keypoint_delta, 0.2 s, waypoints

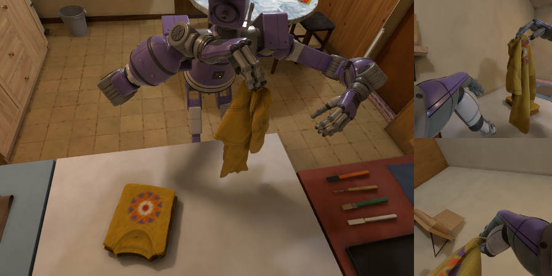R 130 345 432, 60 48 -63, 34 -87 -34, 0, tips 16 37 125, 23 52 126, 4 50 126, -12 47 122. L 378 560 521, -70 71 -13, 21 37 90, 73, tips 15 -3 124, 21 -91 125, 4 -92 125, -12 -92 122. Base. Camera 1695, 4 79 62, 100 -5 0

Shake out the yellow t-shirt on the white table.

R494499494510502513512502514t503533484i496478490m501491495r500500500 L494493493497497497499501505t500497501i500501500m500501500r500502500 B500500500
